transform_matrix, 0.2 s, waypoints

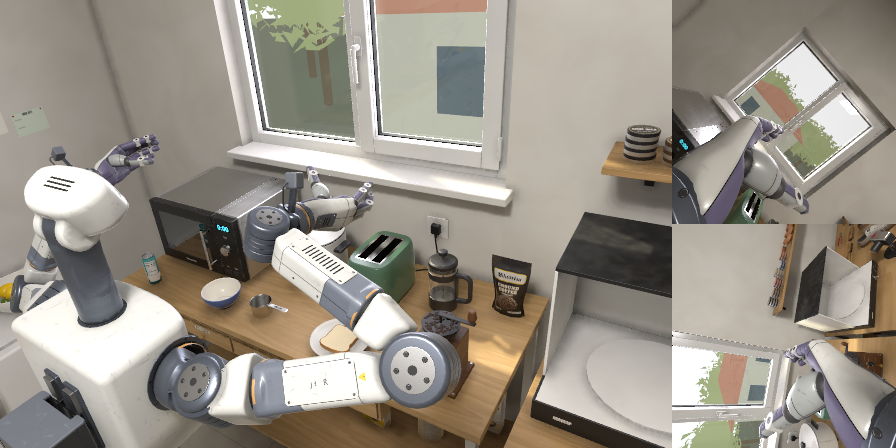R 459 -231 1644, 87 47 16, 49 -78 -39, 96, tips 15 -12 123, 21 106 124, 4 106 125, -13 107 122, -28 104 102. L 439 326 1642, 71 -70 9, -68 -71 -15, 96, tips 15 12 123, 21 -106 124, 4 -106 125, -13 -107 122, -28 -104 102. Base. Camera -270 -771 2041, 70 54 -48, 56 -82 -10
right matrix: 0.065 0.491 0.869 0.459 -0.419 -0.777 0.470 -0.231 0.906 -0.394 0.155 1.644; gripper: 0.096; thumb: 0.015 -0.012 0.123; index: 0.021 0.106 0.124; middle: 0.004 0.106 0.125; ring: -0.013 0.107 0.122; little: -0.028 0.104 0.102
left matrix: -0.171 -0.683 0.710 0.439 -0.046 -0.714 -0.698 0.326 0.984 -0.152 0.091 1.642; gripper: 0.096; thumb: 0.015 0.012 0.123; index: 0.021 -0.106 0.124; middle: 0.004 -0.106 0.125; ring: -0.013 -0.107 0.122; little: -0.028 -0.104 0.102
base: 0.000 0.000 0.000

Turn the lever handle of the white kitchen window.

left matrix: -0.171 -0.683 0.710 0.439 -0.046 -0.714 -0.698 0.326 0.984 -0.152 0.090 1.642
base: 0.005 0.000 -0.022
